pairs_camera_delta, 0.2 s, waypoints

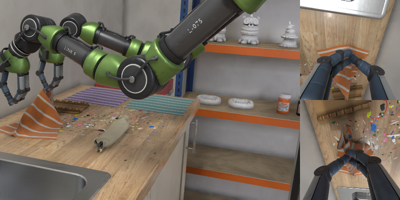R -354 -49 1213, -17 94 30, 94 25 -24, 0, tips 0 -8 146, 12 3 148, -12 4 147. L -410 -2 1037, -17 94 30, -94 -25 22, 0, tips 0 5 145, 12 -3 146, -12 -3 146. Base. Camera 1330, 5 -96 -27

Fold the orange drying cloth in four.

R: position x=-2 y=-8 z=-1 rotation rx=+0.6 ry=-0.2 rz=+0.9 thumb thumb_x=+0 thumb_y=+20 thumb_z=-10 index index_x=+0 index_y=-16 index_z=-8 middle middle_x=+0 middle_y=-16 middle_z=-8 | L: position x=-2 y=-8 z=-1 rotation rx=+0.6 ry=-0.2 rz=+0.9 thumb thumb_x=+0 thumb_y=-3 thumb_z=-1 index index_x=+0 index_y=+1 index_z=+0 middle middle_x=+0 middle_y=+0 middle_z=+0 | base forward=+0 left=+0 turn_left=+0.0
